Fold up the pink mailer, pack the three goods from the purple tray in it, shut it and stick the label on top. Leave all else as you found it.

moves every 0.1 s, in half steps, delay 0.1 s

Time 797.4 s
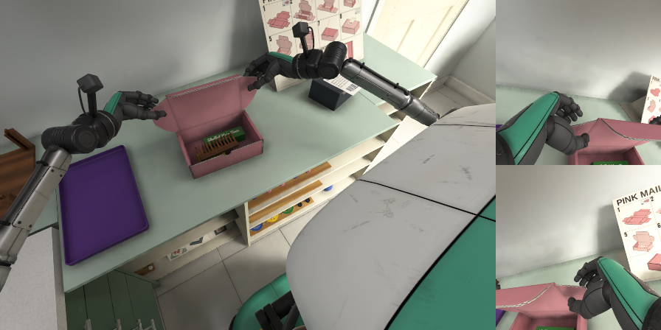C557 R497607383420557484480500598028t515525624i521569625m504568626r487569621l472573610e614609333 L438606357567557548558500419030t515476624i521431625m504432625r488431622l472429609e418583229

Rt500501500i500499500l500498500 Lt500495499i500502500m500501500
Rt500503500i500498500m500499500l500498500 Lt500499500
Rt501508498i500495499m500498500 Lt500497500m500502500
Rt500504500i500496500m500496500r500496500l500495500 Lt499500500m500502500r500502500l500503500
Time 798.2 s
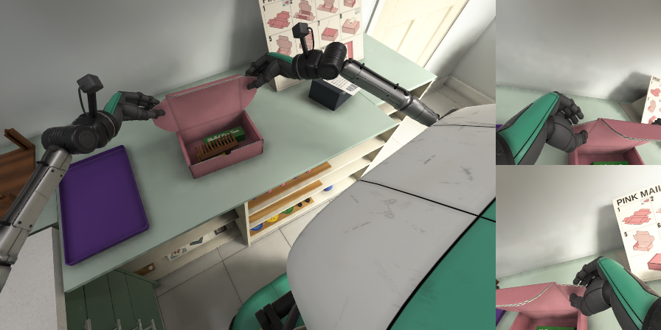C557 R497607383420557484480500598013t515533624i521561625m504560625r487562621l472562610e614609333 L438606357567557548558500419018t515470624i521437625m504439625r488438622l472437609e418583229

Rt500503500i500497500r500496500l500494500 Lt500497500i500504500m500505500r500505500l500506500
Rt500503500i500496500m500495500r500496500l500494500 Lt500497500i500504500m500505500r500505500l501506500
Rt500503500m500495500r500495500l500494500 Lt500497500i500504500m500505500r500505500l501506500
Rt500503500i500496500m500495500r500495500l500495500 Lt500496500i500504500m500505500r500505500l500505500
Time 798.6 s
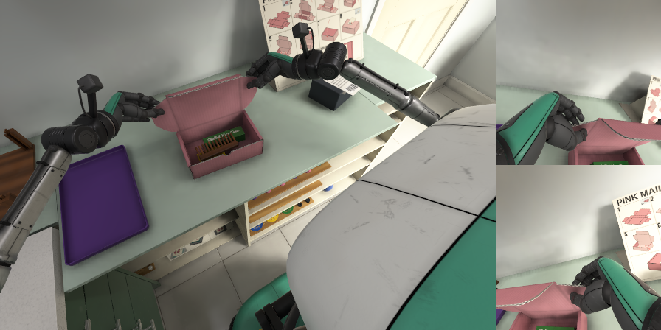C557 R497607383420557484480500598005t515536624i521557625m504554625r487557622l472555610e614609333 L438606357567557548558500419008t515467624i521442625m504445626r488445622l473445609e418583229

Rt500499500i500496500m500496500r500495500 Lt500496500i500504500m500505500r500505500
Ri500496500m501500500r500499500 Lt500496500i500505500
Ri500496500m500501500r500501500 Lt500498500i500505500
Rt500504499i500500499m500498499r500499500l500497500 Lt500499500l500501500
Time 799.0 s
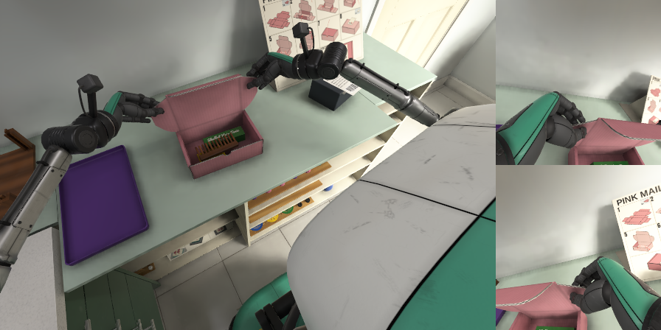C557 R497607383420557484480500598004t515534624i521553625m504553626r487555622l472553610e614609333 L438606357567557548558500419002t515465624i521447625m504448626r488448622l472447609e418583229

Rt501510497i500497498m500496498l500500499 Lt500493498i499502499m500503499r500502499l500504500
Rt501516495i500495498m501494498r500498499l500498499 Lt501486495i499504497m500505497r500503499
Rt502516495i500494498r501496499l500499500 Lt502482494i499506497m501506497
Rm500494497 Lt501484494r500503499
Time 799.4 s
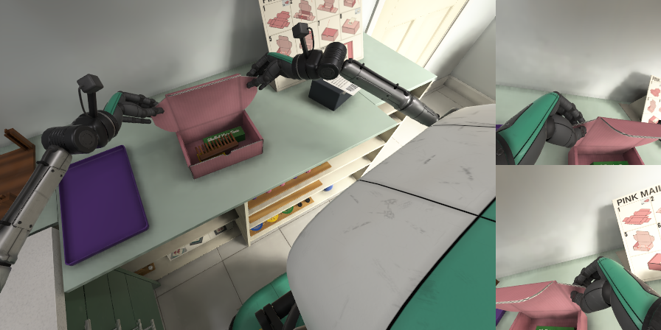C557 R497607383420557484480500598000t516538624i521551624m505552626r488554622l472550609e614609333 L438606357567557548558500419000t515462624i520448624m504449626r488449622l472451609e418583229

Ri499494498m500493497l500499500 Lm501506497
Li500507497m500507497r500503498
Ri499494497
Rt501515494 Lr501503499
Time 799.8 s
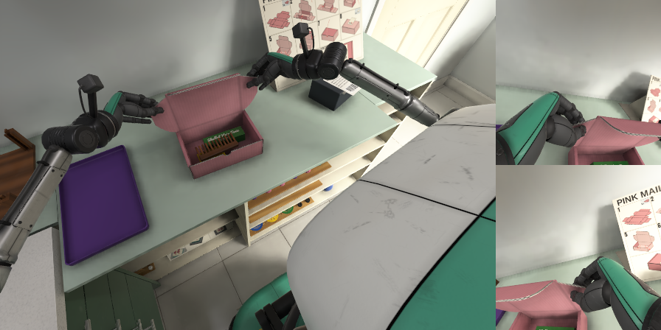C557 R497607383420557484480500598000t515538624i520551624m504552626r488553622l472550609e614609333 L438606357567557548558500419000t515462624i521449624m504449626r487449621l472451609e418583229

R500500500500502500500 L499500497500498500500
R500500496498514499500 L500500496499484502500
R502500492498530499500 L504500493497470501500
R502500489500538500500e495504501 L506502490498464499500
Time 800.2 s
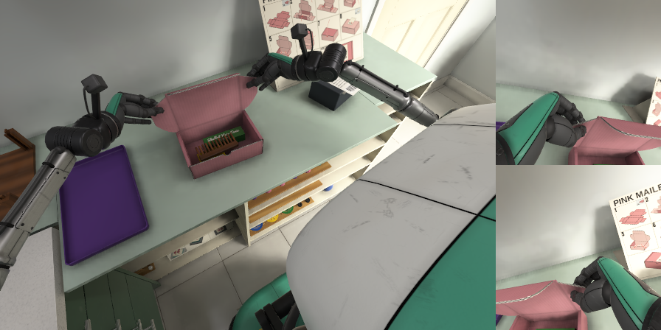C557 R497607382418557495494500600000t515538624i520551624m504552626r488554622l472550609e614610333 L438606356559558557570500428000t516462624i521449624m504449626r488449622l472451609e417580227

R503502488500538500500 L507502488501464498500
R500502484500536500500 L510502487501462498500
R500502481498538499500r500495498 L514502485498462499500i499505498
R497502477498538499500 L518500485498462499500e503496514
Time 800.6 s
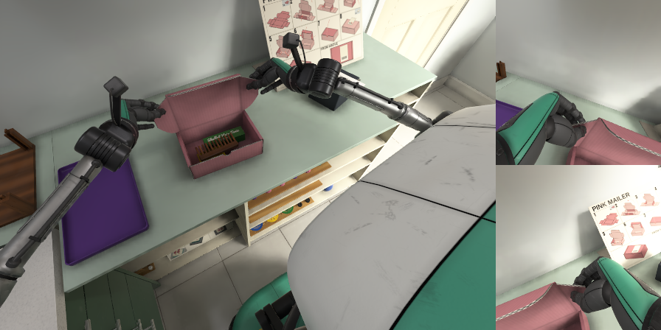C557 R497607379420557518522500598000t515537624i520550624m504552626r487555623l472550609e610612334 L440606354541558571587500450000t515462624i521449624m504449626r488448622l472451609e417580226

R494502475498538499500i500496499 L522500487501462498500
R488502474500536500500 L525500489501462498500
R481504473500536500500 L530502492499464497500
R474504470498536499500 L541502497498464499500
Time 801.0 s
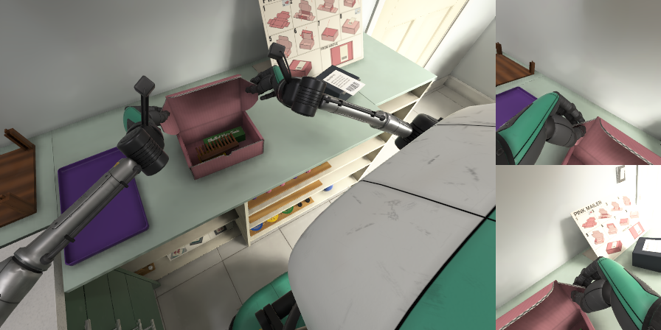C557 R496607375428557540548499587000t515539623i521552625m504552626r487552621l472550609e598615336 L444606352519557580597500476000t515462624i520448625m504449626r488450622l472451609e418579232

R467506466498532499500t502514495i500493497 L550504498500468500500
R468510467503524502500 L546508497504478500500e521494555
R476516469510512503500t500513496i500492497e465508500 L538516495511488502500t499486495e513504533
R488526465521502508500e503514495 L535526481521496508500e501538510
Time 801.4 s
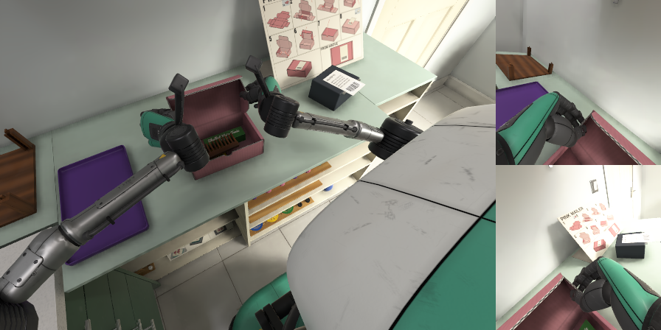C557 R494608369435551556563496577000t518540624i522556626m504553626r488550621l472550609e585617336 L450606350503551586600504494001t517461624i520444626m504447627r488452621l472451609e422579242

R497536459532496512500t497511496i499489496e527524486 L534536471531504511500t500485494i500510496m501507496e493568491
R500542461534494513500t499514495i499489496e531534479 L529540471534506513500e495582485
R499542467532494512500e527546470 L525542478532506512500e499582486
R499544471531494511500e525558459 L522544483532506512500e505582484
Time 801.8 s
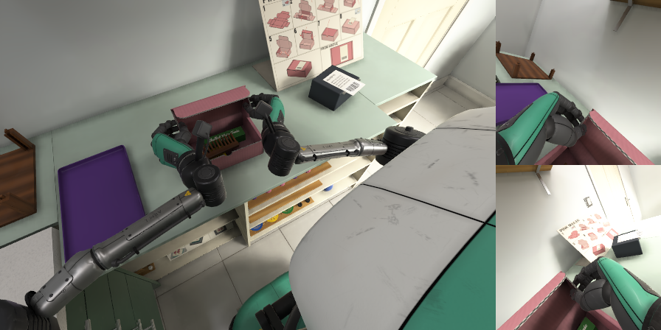C557 R496612363431530566565485575000t518541623i522557626m504554627r488550621l472550609e592624332 L453611343498530595599516497001t518460623i521443626m504446627r488452621l472451609e420594238

R499548474532494510500e525560454 L519546484532506512500e510580480
R502552478532494510500e528548456 L515548486531506511500e513582475
R501550482528492508500e526530469 L513548487526506511500e521590466
R497536489515494502500 L511534493514506508500e516562473
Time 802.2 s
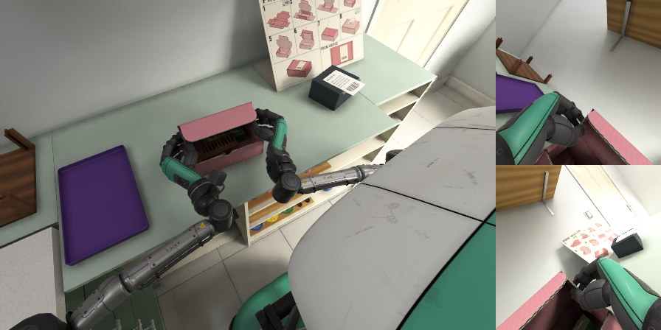C557 R499619358428506569566474570000t518541623i522558626m504554627r488550621l472550609e598634324 L455618339498507600596527500000t517460623i521443626m504447627r488452621l472451609e423612233

Le507524488
hold
hold
R493506496493512508500e469532477 L504508505495506501500
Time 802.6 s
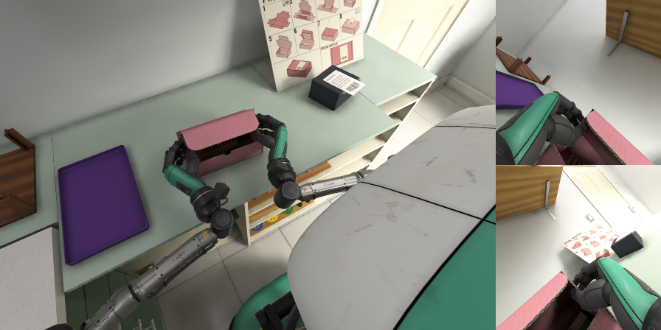C557 R499621357428504569566472570000t518541623i522558626m504554627r488550621l472550609e598634323 L455620338498504600596528500000t517460623i521443626m504447627r488452621l472451609e424615231

R495504490488526516500e441556455 L502510501493508503500t500489496i499509497m500506497
R493504491489520510500e453540465 Lt500496499i500503499m500502499
Rt501513494i498490496m501493496l501497499 L503508502496504500500t500501500i500499500m500499500r500499500l500499500
R496502500497500501500 Lt500502500i500499500m500498500r500498500l500498500
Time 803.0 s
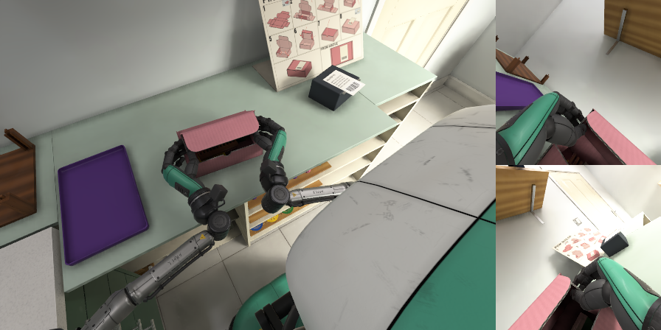C557 R499620357438503578577481561000t517541624i521556625m504553627r488550621l472552610e590642317 L455620338501506600596529497002t518461624i522441626m504446627r488452621l472451609e423614229

Lt499502500i500499500m500498500r500497500l500497500
Ri500492497m500494497 Lt500503500i500499500m500498500r500497500
Lt499506500i500497499m501493499r500493500l500495500
Lt499512501i499491499m501488499r500487500l499483500
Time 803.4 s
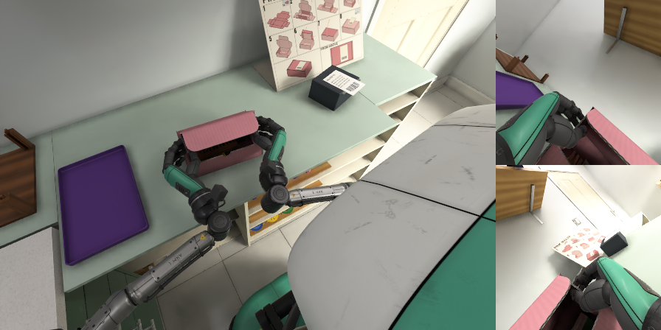C557 R499620356438502578577482561000t517540623i521555625m504553626r488550621l472551610e590642317 L455621338502506600596529496014t517466624i522436626m504439626r488445621l472445609e423614229

Lt499511501i499489499m501487499r500483501l500485500
Lt499507500i499491498m500491499l500491500
Lt499503500i500499500m499497500l501493500
Li500503501m499501500r499498500
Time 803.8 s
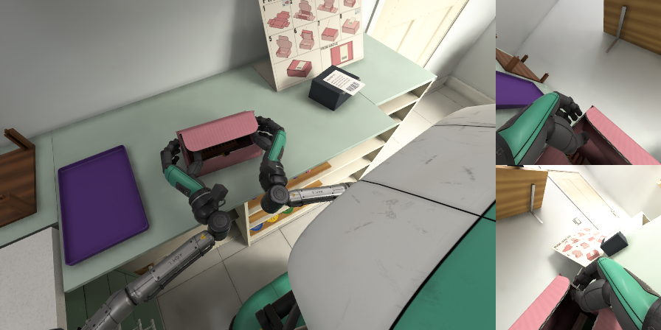C557 R499620356438503578577482562000t517540623i521555625m504553626r488550621l472551610e590642317 L456621338502507600596529496032t515475624i521427625m504429625r488430622l473430610e423614229

Rt502515495i499493498m500495498l500497499
hold
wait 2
L499500497
L505500480e500510484
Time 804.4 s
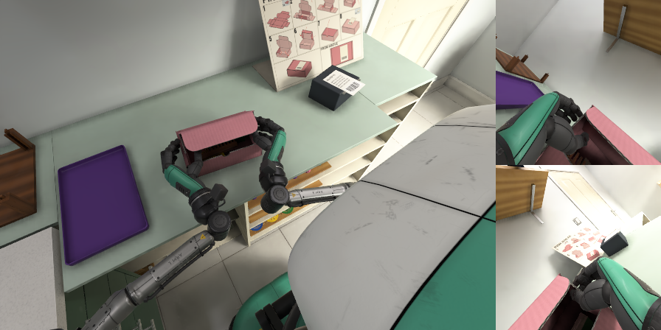C557 R499620356438503578577482562000t517540624i521555626m504553626r488550621l472551610e590642317 L456621338502507600596529496031t515476624i521430626m504430625r487430622l473428610e423614229

L511500462e501520468
L513502454e502522462
L507500457497502501500e500510458
L480496472480512498500
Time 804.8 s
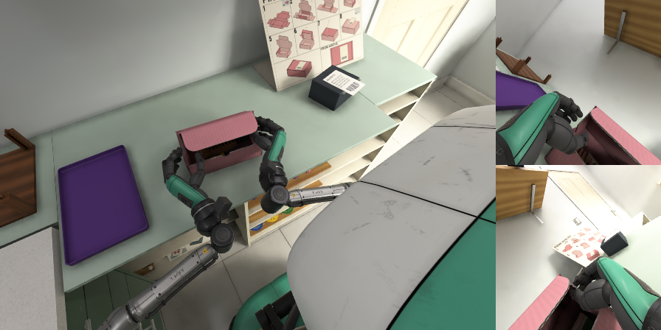C557 R499620356438503578577482562000t517540624i521555626m504553626r488550621l472551610e590642317 L458622328504511599596528493031t515476624i521430626m504430625r487430622l473428610e424618221

L454490484461524495500
L447482491450530498500
L452480495450532502500
L463476499451534508500
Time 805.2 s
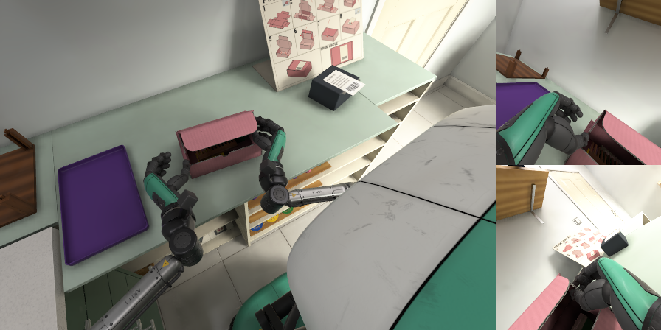C557 R499620356438503578577482562000t517540624i521555626m504553626r488550621l472551610e590642317 L449620326522540589593520468031t515476624i521430626m504430625r487430622l473428610e418600204

L475470503451534512500t500503500i500498500m500498500r500498500l500498500
L485458510455534517500t500508500i500492500m500492500r500492500l500492500
L495446513459536522500t500513500i500487500m500487500r500488500l500487500
L502436515461538526500t500512500i500488500m500488500r500488500l500491500
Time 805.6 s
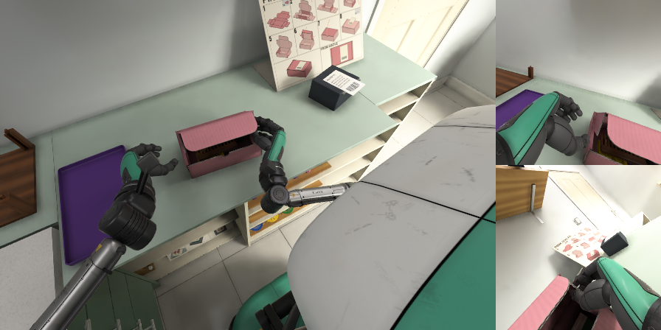C557 R499620356438503578577482562000t517540624i521555626m504553626r488550621l472551610e590642317 L446613326536569563579514440046t515483624i521422626m504422625r487422622l473419610e418590202

L510430518464538530500t500508500l500495499
L522440522464536532500l500497499
L537456527466536533500e503466597
L563470538465536535500e514462618
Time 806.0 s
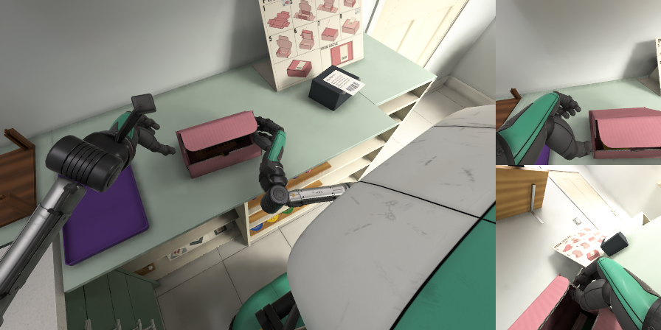C557 R499620356438503578577482562000t517540624i521555626m504553626r488550621l472551610e590642317 L451600331530592527553508416061t515491624i521415626m504416625r487415622l473413609e416584219

Rt502515493i500494498m500496498l501496499 L587478550467536536500e532456638
L595490555467532532500
L592504553465526523500
L588528552459522515500
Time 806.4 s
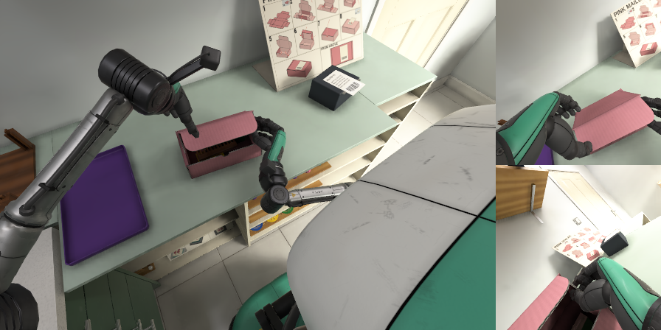C557 R499620356438503578577482562000t518539623i522554626m503552626r488550621l472550610e590642317 L468599341515599499534494406061t515491624i521415626m504416625r487415622l473412609e425575249

L580542550457520509500
L549530532474512505500
L516510512
Rt501516494i499495498m501498499 L498498499500500500500
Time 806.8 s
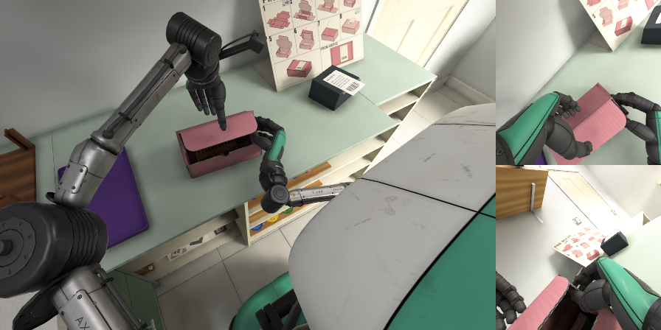C557 R499620356438503578576482562000t518539623i522554625m503552626r488550621l472550610e590642317 L479604347510597477525475406061t515491624i521415626m504416625r487415622l473412609e437573265

R497502501 L497498498
hold
hold
hold
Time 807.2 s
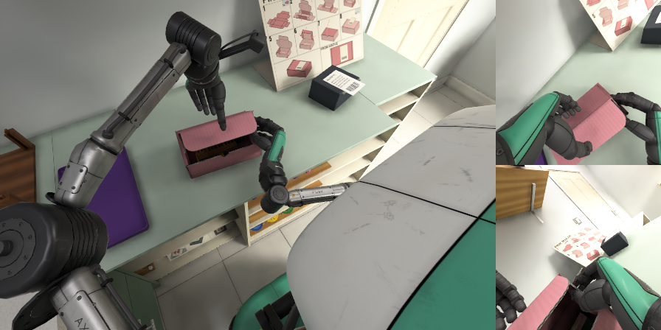C557 R499620356438503578576482562000t518539623i521554625m504552626r488550621l472550610e590642317 L479604347510597477525475406061t515491624i521415626m504416625r487415622l473412609e437573265

hold
L499500502
Ri500495498
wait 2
Rt502525489i499491497m500495498r500499500 L497512501504502500500t500497500i500503500m500503500r500503500l500503500
Rt503532482i498486494m500493496r500498499l501496498 L494524499510504503500t500493500i500502500m500502500e482506483
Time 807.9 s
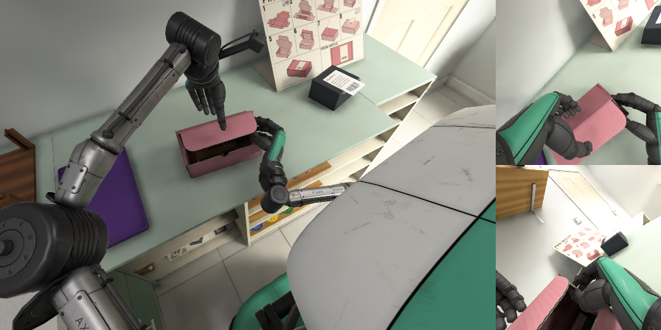C557 R499620356438503578576482562000t518540623i522554625m504552626r488550621l472550610e590642317 L478605347510597478525477406060t515491624i521416626m504416625r487416622l473413609e436574264

Rt503533482 L493528496511504504500t500497500i500501500
Rt502526488i499488496m500494498l501497499 L495524497510504503500t500496500i500501500m500502500
Rt501509497i500496499m500498500r501500500l501499500 L497516498506504501500t500502500m500501500
Rt500499500i501501500m501501500r500501500l500501500
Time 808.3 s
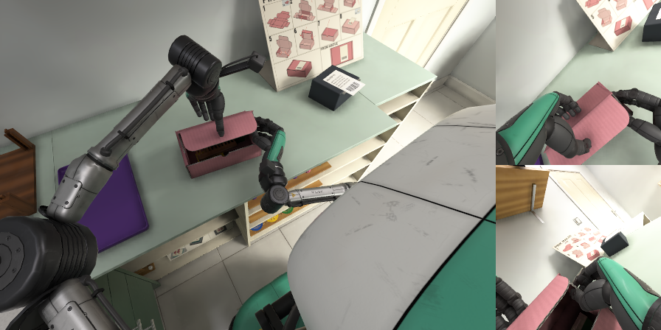C557 R499621356438503578576481562000t518539624i521554626m503552626r488549620l473551610e590642317 L477610347506599485522484404054t515487624i521418626m504418625r487418622l473415609e433576261

Rt500499500i501502500m500502500r500502500l500501500
Rt500499500i500502500m500502500r500503500l499502500 Li500501499
Rt500498500i500503500m500503500r500503501l500502500
Rt499494500i500505500m501507500r500508501l500506500
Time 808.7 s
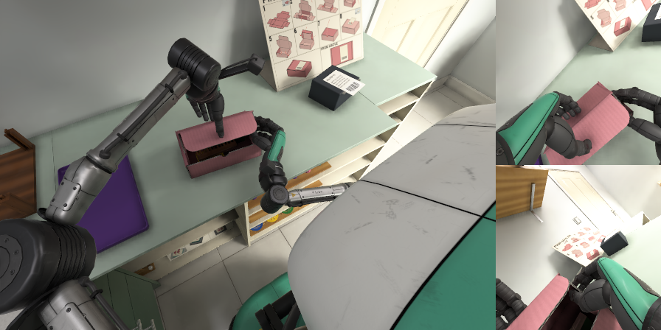C557 R499621357438503578576482562004t519537624i521557626m504555626r488552620l473553610e590642317 L477610347506599485522484404055t515488624i521418625m504418625r487418622l473415609e433576261

Rt498488500i500510500m500512499r500511500l499513500
Rt497488500i500511500m500512499r500515501l499517500
Rt498493501m500509500r500510501l499512499 Lt499501500
Rt498497500m500504500r500507501l500507499
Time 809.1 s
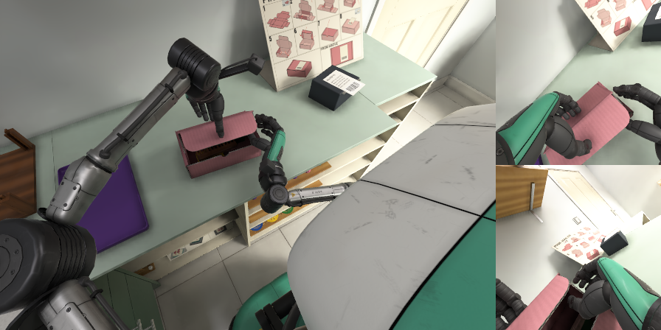C557 R499621357438503578576482562029t516525624i522568626m504568625r488567622l472570610e590642317 L477610347506599485522484404055t515488624i521418625m504418625r487418622l473415609e433576261

hold
Rl501501500
hold
hold
Lt500499500
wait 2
R502500497
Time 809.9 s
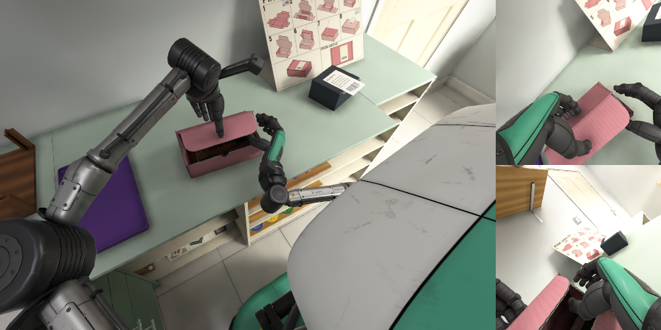C557 R499621357438503578576482562030t515524624i522569626m504569625r488570622l473572609e590642317 L477610347506599485522484404055t515488624i521418625m504418625r487418622l473415609e433576261

R509500482e507514485
R516500465e512526468
R520500456e513528459
R519500460501496498500e524520463 L501500498502500501500t500497500i500502501r500503500l499503500
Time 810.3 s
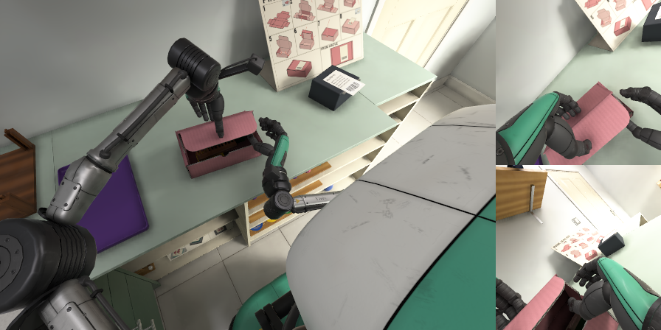C557 R502621350437504578576482562030t515524624i522570626m504569625r488570622l473572609e592646311 L477610347506599485522484404055t515488624i521418625m504418625r487418622l473415609e433576261

R522498483502472489500e574490493 L501502498505500503500t500492500i500504501m500502500
R523492504501448479500e627446525 L501504498511500504500i500504500r500505500l500505500
R524490514501436475500e650406538 L504506498513500505500t500493499i500504499m500503499r500505500l500505500
R523488516502434473500e648374533 L502508497514500504500t500494499i500505499m500503499r500505500l500505500
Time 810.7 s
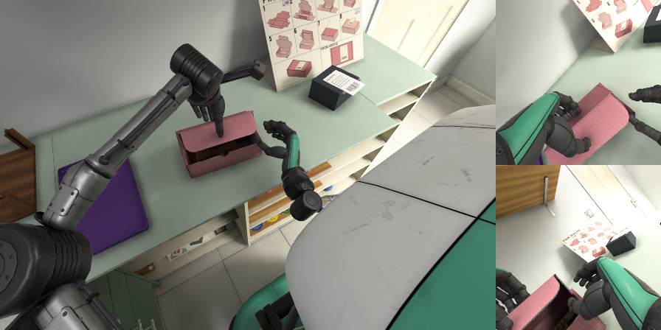C557 R506620349417512554550473582030t515524624i522570626m504569625r488570622l473572609e615636314 L477611347503600492522491403049t515484624i521420625m504420625r487423622l473421609e431576259

R525484517498440468500e633356524 L501512494519500507500t501494499m500503500
R529480517494448464500e605344512 L501512491523500509500i500505500r500502500l500502500
R529480517493458461500 L502514492524500507500t501495500m500503500r500502500l500502500
R526478518494466459500 L501512494520500505500t501495500i500505500
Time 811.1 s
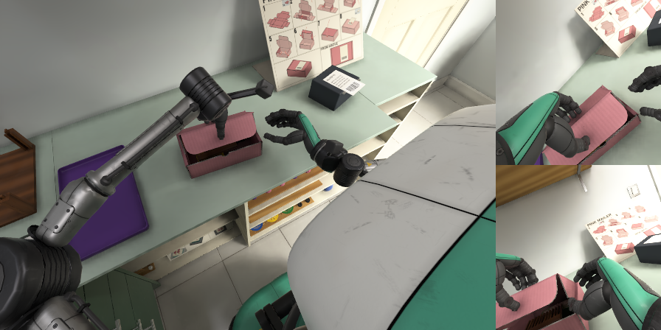C557 R512618351410540516503468595030t515524624i522570626m504569625r488570622l473572609e637606318 L477613346497599510522510403043t515481624i521423625m504423625r487427622l472425609e428578254

R524478519498470457500 L500514496517500506500t501495500i500505500m500502500r500502500l500502500
R521478520502472457500 L502512497517500506500t501494500i500505500m500502500r500502500
R516478519506480459500 L500512496519500507500t501494499m500502500r500502500l500502500
R513478517510486460500 L499514497519500507500t501494499i500505499m500503500r500502500l500502500
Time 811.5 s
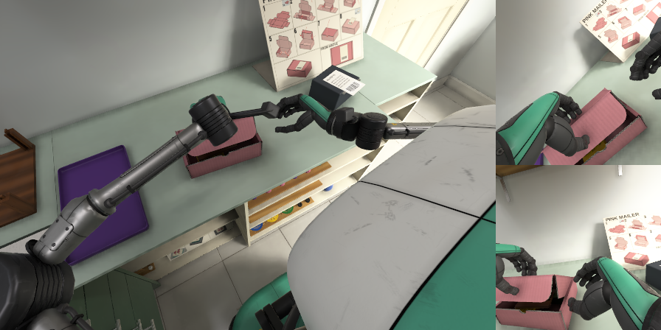C557 R516615354422563504478468592030t515524624i522570626m504569625r488570622l473572609e642592316 L477614346492597522522523405040t515479624i521424626m504425625r487429622l472427609e426581251

R509482517519490460500 L501514498519500507500t501495499r500502500l500502500
R507484520527492463500 L501514498519500507500t501495499i500505499
R505484526534496467500 L498514499517500506500
R502484527541500471500 L498512499514498504500i500504500e495506492
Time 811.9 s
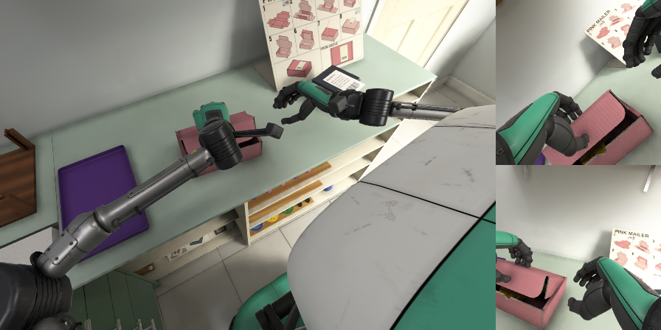C557 R518611360443580518462455581030t515524624i522570626m504569625r488570622l473572609e640593319 L477617345487592536520538410036t515478624i521426625m504427625r487431622l473429609e424584249

R500486528549502476500 L498510499513498505500
R499490529553506481500 L499510502513500505500
R496490530555510486500 L499508502508500502500t501495500i500504500m500501500r500501500l500501500
R494490529552510491500 Ll500502500
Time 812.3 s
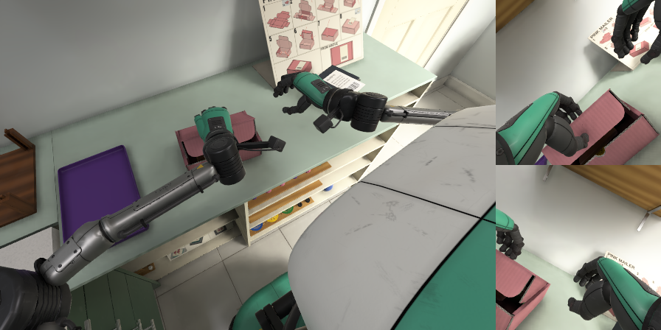C557 R518608368454572552459431560030t515524624i522570626m504569625r488570622l473572609e636598322 L477617345484589543519545413035t515477624i521427626m504428625r487432622l473429609e424585248

R497496517533508496500 Li500505499m500501500
hold
R499500502502500501500 Lt501498500i499503499
Lt501499500
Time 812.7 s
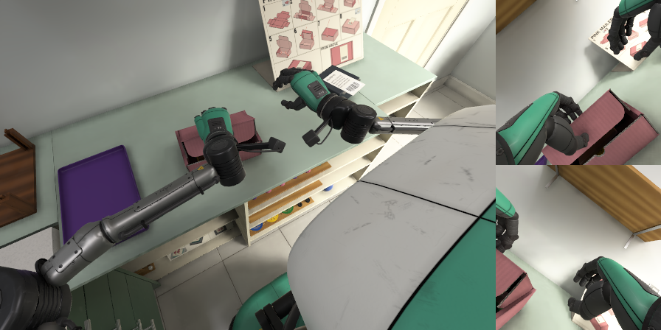C557 R517608370456567560460426554030t515524624i522570626m504569625r488570622l473572609e634600323 L477618345484589543519545413035t515477624i521427625m504428625r487432622l473430609e424585248

Lt501500500i500502500
R500500500 Lm500499500
Lt501500500i500501500
Lt501500500
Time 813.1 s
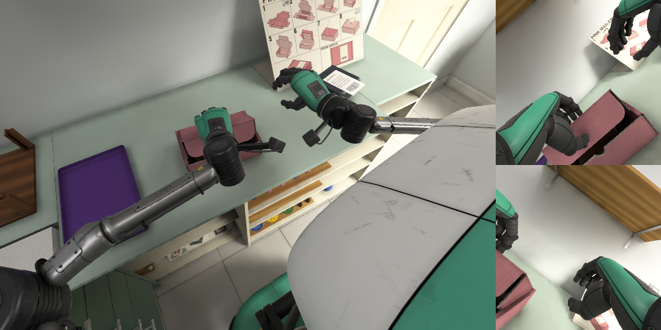C557 R517608370456567560460426554030t515524624i522570626m504569625r488570622l473572609e634600323 L477618345484589543519545413036t515478624i521427625m504427625r487432622l473430609e424585248

R499500502
hold
Lt500498500i500502500m500501500
hold
Lt501497500
L499506502503500502500t501494499i500504499m500501500
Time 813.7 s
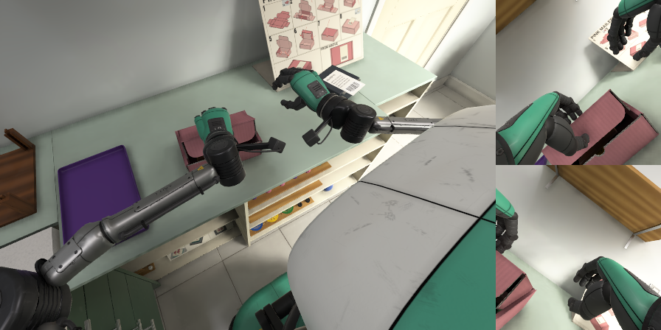C557 R517608370456567560460426554030t515524624i522570626m504569625r488570622l473572609e634600323 L477618345484589543519546413035t515478624i521427626m504428625r487432622l473430609e424585248

L497510501508498502500
L498512499510498503500t501494499i500505499m500502500r500501500l500501500
L498512499511498504500
L498512499
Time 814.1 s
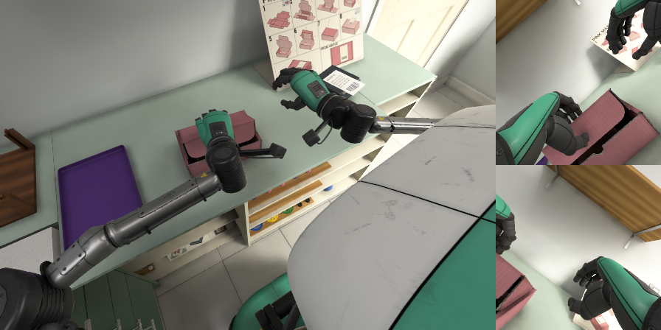C557 R517608370456567560460426554030t515524624i522570626m504569625r488570622l473572609e634600323 L477619345481585549518552416033t515476624i521427625m504429625r487433622l473431609e424587248

L498512499502498501500
L498510499
L498508499498500499500
L498508499495500497500
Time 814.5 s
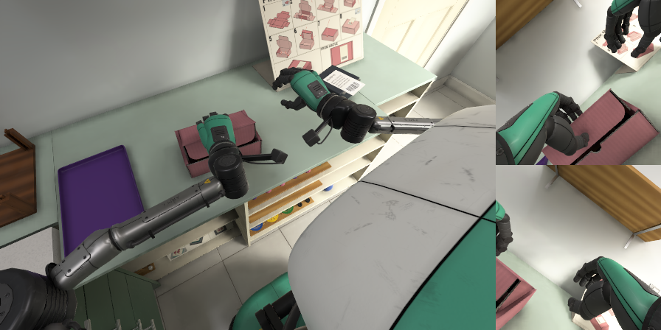C557 R517608370456567560460426554030t515524624i522570626m504569625r488570622l473572609e634600323 L478620345481585549518553417034t516477624i521428625m504429625r487433622l473431609e424588247

L498508499492500498500t500495499
L498510499492498498500
L498510499492498498500
L499510497486500496500t500498500i500502500m500501500
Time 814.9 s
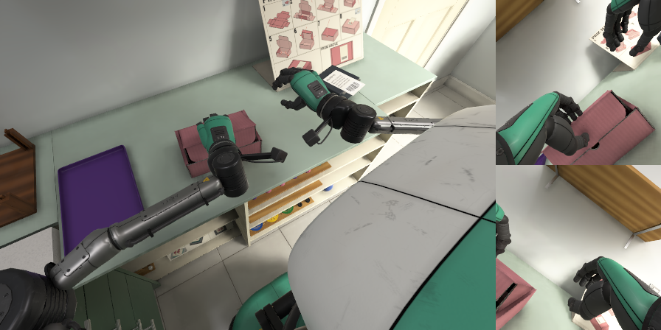C557 R518608370456567560460426554030t515524624i522570626m504569625r488570622l473572609e634600323 L478621344482587545520548415033t516476624i521428625m504429625r487433622l473431609e424588248

L499510497479500492500t500501500i500499500m500500501
L500508496473500491500t500503500m500499500r500499500l500499500e505482508
L503508495471500490500t500504500i500498500m500498500r500498500l500498500e505480510
L503514495479500492500t500504500i500497500m500498499r500497500l500497500
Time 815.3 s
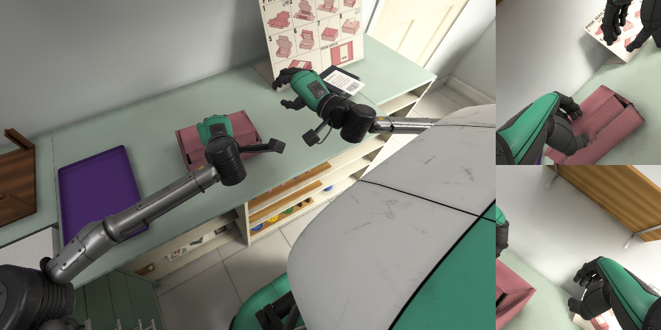C557 R517608370456567560460426554030t515524624i522570626m504569625r488570622l473572609e634600323 L478624342489596528523529407038t516478624i521426625m503425625r487432622l473430609e425585249

L503524495t500504500i500497500m500498500r500496500l500496500
L503528495i500497500
L502532497498500499500
R502500501 L501526498i500501500m501499500
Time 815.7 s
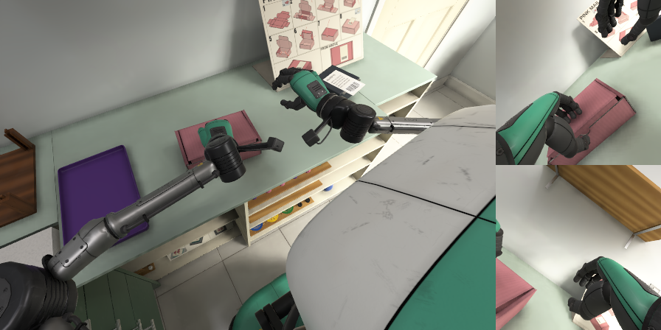C557 R517608370456567560460426554030t515524624i522570626m504569625r488570622l473572609e634601323 L479629341490596525523527406044t515481624i521422625m503423625r487428622l473427609e425587249

hold
L500504500
L500502500
hold
Lm500501500
hold
Rt500499501i500502500
Rt500491502i500511502m500506501r500495497l500499500 Li500502500
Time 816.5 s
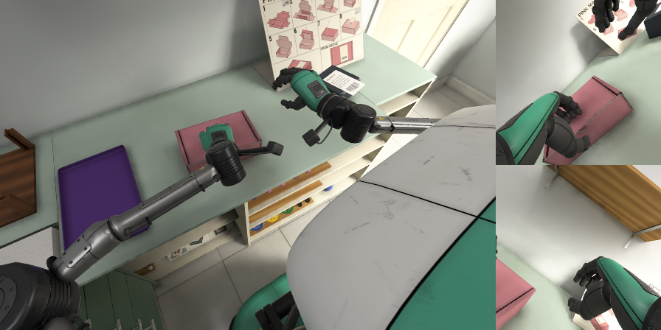C557 R518608370456567560460426554031t515524624i522570626m504569625r488570622l473572609e635600323 L479630341490596525523527406044t515482624i521423625m504423625r487428622l473427609e425588249

Rt500479502i501520502m501518502r501479485l503486495
Rt500471499i502529499m502529501r502473467l506470480 Lm499502501
Rt500474497i502524497m502529499r502478455l506470462
Rr501493465l502485462
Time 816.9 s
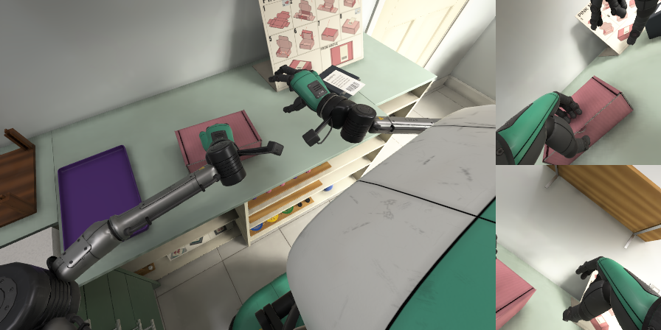C557 R518608370456567560460426554090t515495625i523601626m506599627r490540586l479541587e635600323 L479630341490596525523527406043t515482624i521425625m503423626r487428622l473427609e425588249

Rr500499481l501497476
Rm500502499l500501489 Li500499500
Rr500500498 Lm500502500
R524500507500496500500t500504501i500495500m500495499r500500498l500500497 L498492499
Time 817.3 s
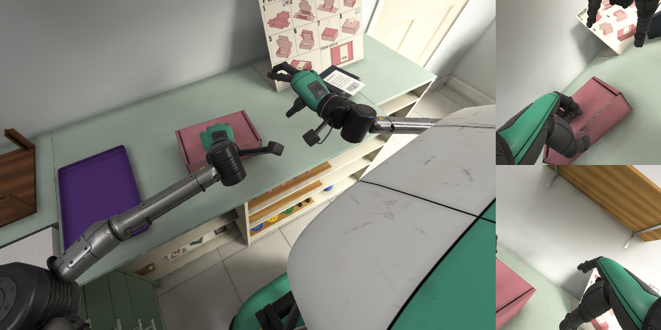C557 R518608370455567559460426554096t515488623i524603625m506606625r490540567l479539561e635600323 L479630341490596525523527406043t515482624i521424625m503423626r487428622l473427609e425588249

R566498518498488499500t500510501i500489500m500489500 L498470499m501502499
R599498525498480496500t500512501m500488500l500500499 L500458500t500501500m501500499r500498500l500498500
R608496525497478498500t500512500i500494498m500487500 L503466499m501498500r500494500l500494500
R598496524497480498500t500511500i500493499m500488500 L491480499500506500500t500495501i500505500m500506500r500506500l500507500e494486487
